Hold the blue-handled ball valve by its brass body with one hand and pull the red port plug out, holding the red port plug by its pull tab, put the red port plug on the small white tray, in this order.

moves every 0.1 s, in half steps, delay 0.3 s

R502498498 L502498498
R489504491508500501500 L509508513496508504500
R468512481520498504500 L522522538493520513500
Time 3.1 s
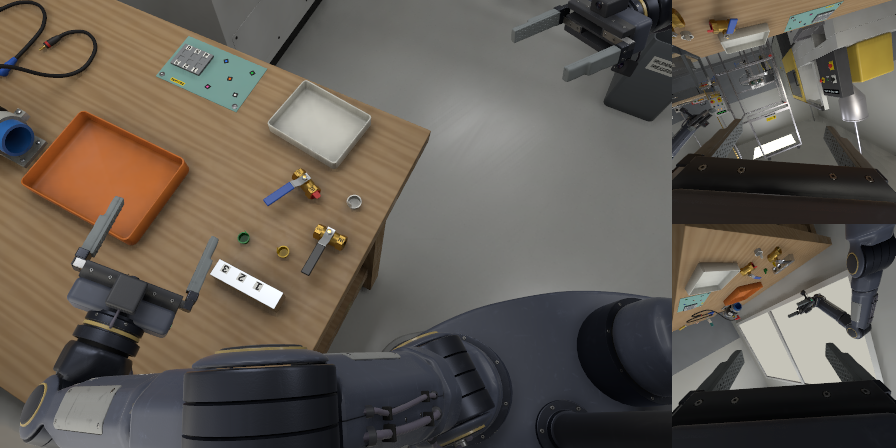C567 R561639370408507461534467412110e643596330 L438638309529507595413461529110e481583250

R453518472531496505500 L531532553490530519500
R453518474533494505500 L531532551488532521500
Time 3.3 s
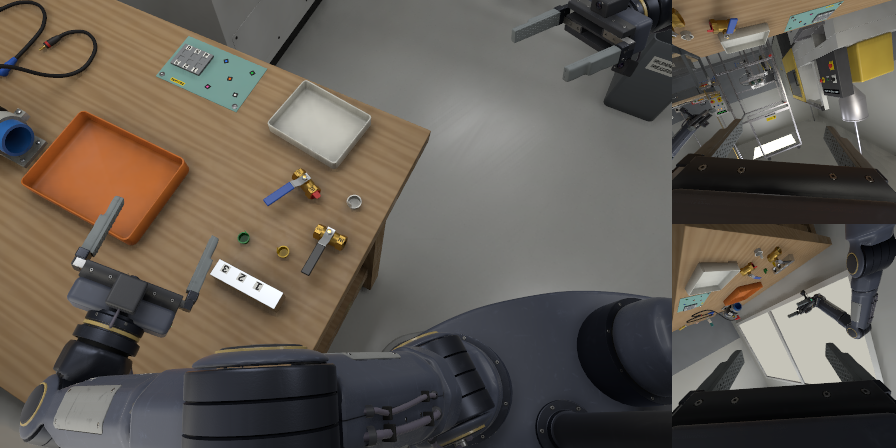C567 R561639370408507462534467412110e643596330 L438638309529507595413461530110e481583250

R459516476535494505500 L528528543488534521500
R466514477535496505460 L526524540488534521460
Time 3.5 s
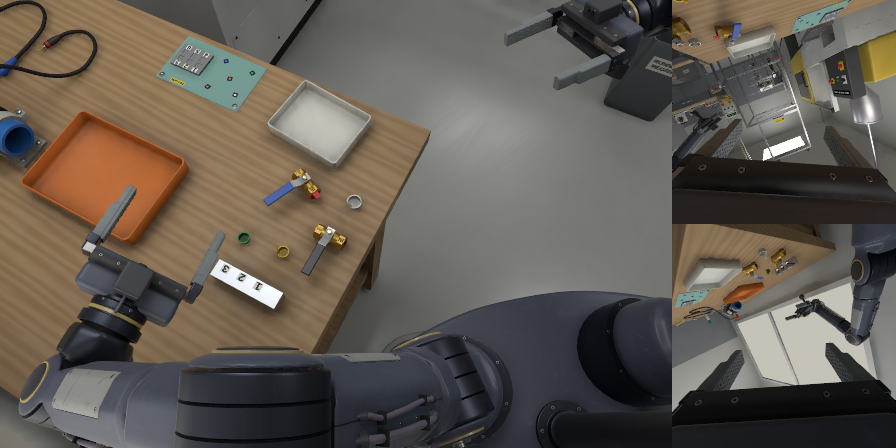C567 R557640368408509461535476410110e642596330 L441640314537511592418458538110e479584250

R468512479533496505460 L524524536488532521460
R468512479533496505460 L523524534488532521460
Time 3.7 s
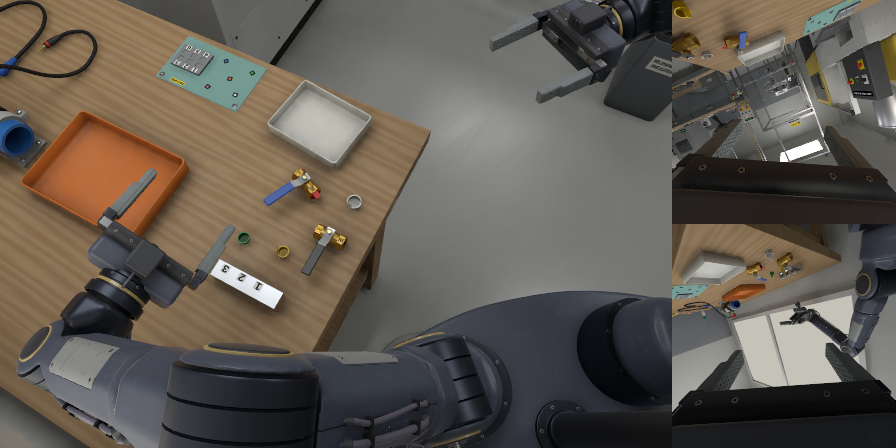C567 R551643365409513461538490408110e640596330 L444645320549520585429453552110e475586250

R470514483533496505460 L521524530488532521462
R470512483535496505460 L521522530488534521500
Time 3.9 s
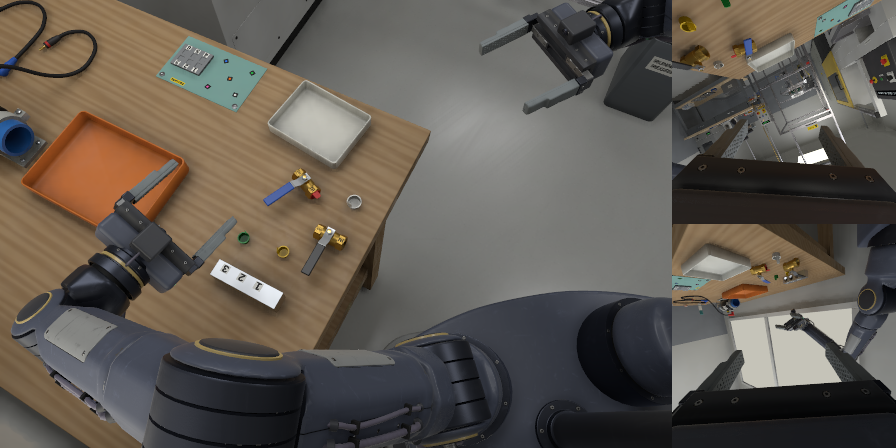C567 R548644363409515461539499408110e640595330 L446647323555525580437451560089e474587251

R472512483535496505460 L521520528488534521500
R472510483535496505460 L519520528488534521500
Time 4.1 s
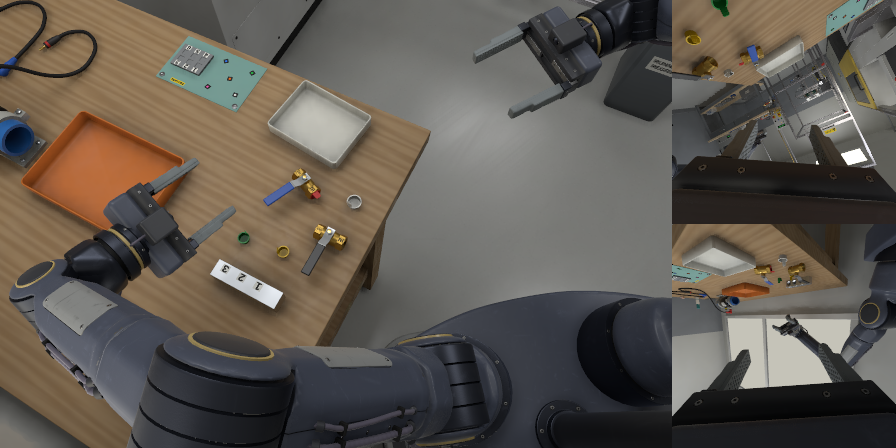C567 R545645362409518462540510409085e639595330 L448649327562533572448449568070e471588252

R474512484533496505471 L519520526488532521500
R474510484533496505500 L519522526488532523500
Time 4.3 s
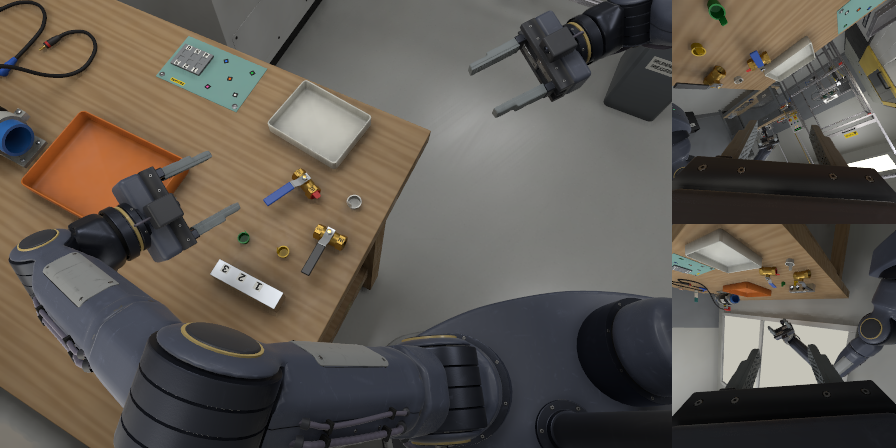C567 R542647360410522463542522412056e638594330 L450652330567540562461449576066e469590254

R474510484533496505500 L519522526488534523500
R474510484535496505500 L516522524488534521500
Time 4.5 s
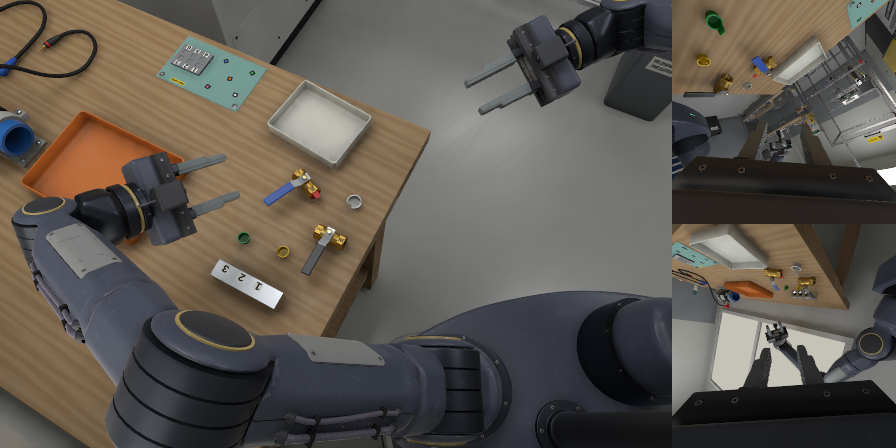C567 R539648358410525464543533416027e637594329 L452654333571548552474449582044e466592256

R472512485535496505500 L514522525488534521500
R472510485533496505500 L514520525490532521500
